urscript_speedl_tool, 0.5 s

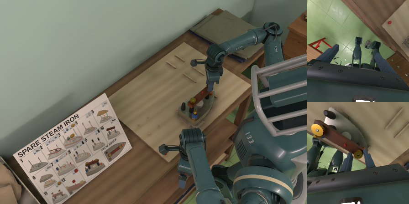R 259 1208 1025, 0 100 1, -5 -1 100, 33. L 117 1095 543, 0 100 0, 30 0 95, 110. Base. Camera 1361, 0 79 61, 100 0 0

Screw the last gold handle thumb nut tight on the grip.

speedl(in_tool([0.000, 0.000, 0.000, 0.00, 0.00, -2.11]), a=5) # right
rq_move(179) # right
speedl(in_tool([0.000, 0.000, 0.000, 0.00, 0.00, 0.00]), a=5) # left
rq_move(0) # left
set_base([0.000, 0.000, 0.000])
